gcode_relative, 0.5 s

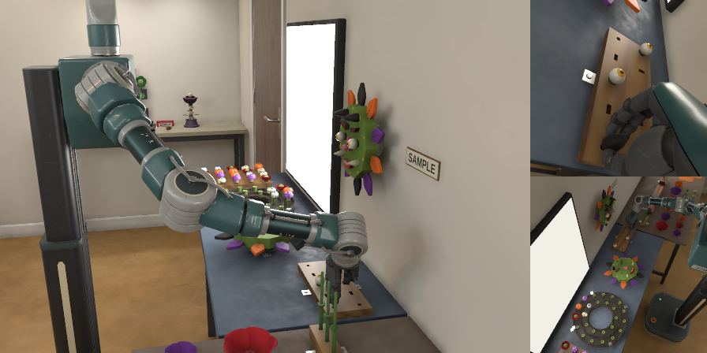R 540 -347 49, -1 -1 -100, 26 96 -1, 14, tips 15 31 124, 24 61 125, 6 61 125, -10 40 61, -21 40 55. Base. Camera 198 -1295 626, 18 94 -28, 98 -19 -1

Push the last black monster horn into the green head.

G91 G1 X-5.4 Y88.2 Z58.5 A0.0 B0.0 C0.0 S0.5
M100 (ring) 0.1 0.9 -2.3
M100 (little) -1.1 0.3 -2.5
